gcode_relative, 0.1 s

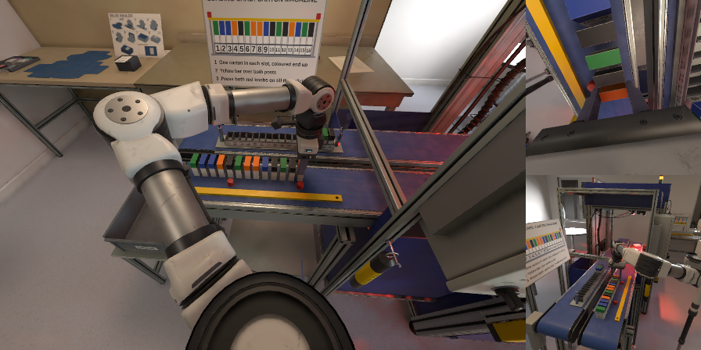R 689 -75 954, -1 1 -100, 100 1 -1, 45. Base. Camera 248 6 1394, 66 5 -75, 8 -100 0

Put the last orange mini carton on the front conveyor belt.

G91 G1 X0.0 Y0.0 Z0.0 A0.0 B0.0 C0.0 S64.2
